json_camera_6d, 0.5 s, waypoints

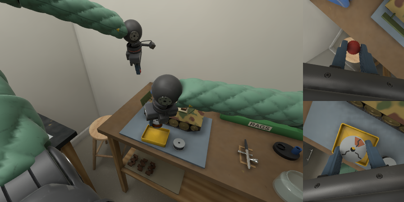R 24 86 547, -9 57 82, 97 -14 21, 46. L -71 -169 719, 6 59 80, -4 80 -59, 25. Camera 481, 0 -83 -56
{"right": {"position": [0.024, 0.086, 0.547], "rotation": [-0.233, -0.811, 0.537, 0.968, -0.140, 0.208], "gripper": 0.046}, "left": {"position": [-0.071, -0.169, 0.719], "rotation": [0.998, -0.005, -0.066, -0.035, 0.804, -0.593], "gripper": 0.025}}

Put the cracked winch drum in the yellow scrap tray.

{"right": {"position": [0.023, 0.113, 0.564], "rotation": [-0.247, -0.808, 0.535, 0.964, -0.147, 0.222], "gripper": 0.036}, "left": {"position": [-0.071, -0.169, 0.719], "rotation": [0.998, -0.005, -0.066, -0.035, 0.804, -0.594], "gripper": 0.000}}
